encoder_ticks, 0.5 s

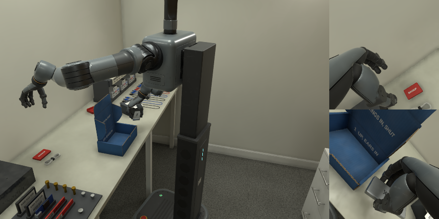R joints 22 57 -88 129 -6 -62 71, 307 -66 117, -11 -7 -99, 87 47 -13, 40, tips 17 17 123, 26 73 125, 6 73 125, -15 73 121. L joints 26 89 -42 114 52 -51 60, 578 394 320, -1 -1 -100, -98 -20 1, 62, tips 17 -7 123, 27 -85 125, 6 -86 124, -16 -87 121. Torso joints 819. Base. Camera -502 1095 865, 41 -79 -45, -88 -47 2
2295,2691,1051,3521,1985,1346,2859,40,17,17,123,26,73,125,6,73,125,-15,73,121,2346,3062,1572,3348,2639,1467,2726,62,17,-7,123,27,-85,125,6,-86,124,-16,-87,121,819,0,0,2048

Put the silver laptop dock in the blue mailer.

2241,2423,1023,3373,1818,1221,2940,25,17,38,119,25,61,122,6,68,122,-15,70,120,2346,3060,1571,3346,2636,1469,2726,62,17,-8,123,27,-85,125,6,-86,125,-16,-86,121,821,0,0,2048
